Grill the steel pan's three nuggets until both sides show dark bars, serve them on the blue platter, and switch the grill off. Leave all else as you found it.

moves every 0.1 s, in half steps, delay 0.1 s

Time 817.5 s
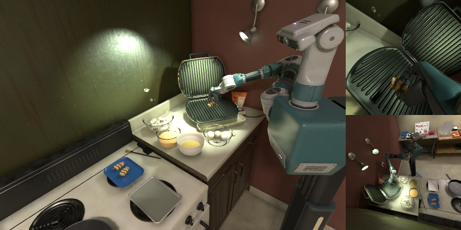C529 R553642527497599512454488588017t515531624i523563625m506563625r490543556l478542551e648575490

R408498419498484498500t500507498e437530545
R406498419498482498500
R408500421498484498500t500506499m500497499
R408500419498484498500i499497499r500500501
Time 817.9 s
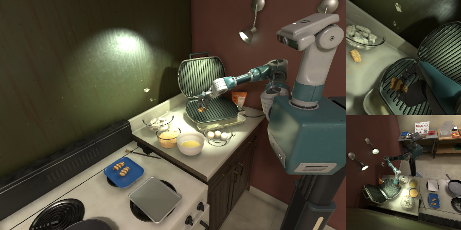C529 R536642513497599510445490583018t515531624i524563625m506564625r490543556l478542551e633581499

R408498419498484498500t500506499l501500501
R408498419498484498500r500499502l501499501
R410498420498484498500t501505499m500498500r500499502l501499502
R410500420498484498500t501504499i500498500r500499503l500499502
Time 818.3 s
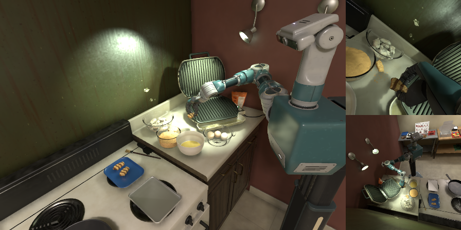C529 R517642497497600508436492576019t515530624i523564625m506564625r490542558l479541552e612588505

R410498420498484500500r500499503l500499503
R409498418498484500500t500503499m500498499r500499503
R409498418498484498500l501499502
R409498418498482498500r500500502l501500502
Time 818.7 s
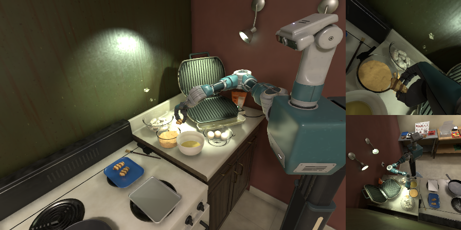C529 R499642481497600506428494569021t515528625i524564626m506564626r490541561l478540555e589595505

R410498420498482500500r500500502e393522473
R412498420498484500500t500505499e398516468
R412498420500484500500t500506499i500497499e399512462
R412498420500484500500m500497499r500500499l500500499e401512455
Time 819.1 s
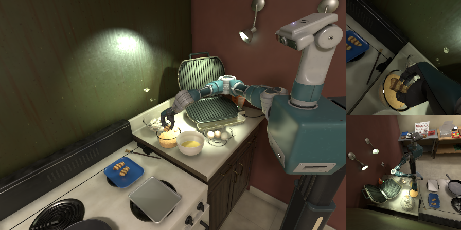C529 R480642465498600505420496560021t515528625i524564626m506564625r490541563l479540557e568599499

R410496420498484500500e404510448
R410498420498484498500
R410500420498484500500r500500499
R412508420498484500500m500498499
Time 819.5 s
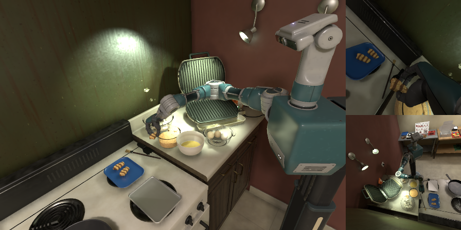C529 R462642449499600503414497551021t515528625i524564626m506564625r490541562l478540556e549601488

R412516422498484500500t501505499
R418532427498484500500r500500501
R420548430498486500500l501500501e440516427
R430568438498486500500
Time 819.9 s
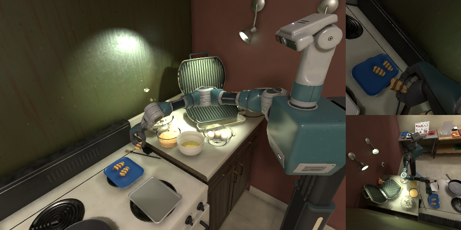C529 R444648434500600501409499541021t515528625i524564626m506564625r490541562l479540556e535604473

R438582444498488500500
R451594456498488500500
R461596466498490502500l500500499
R474580477500494502500r500500499
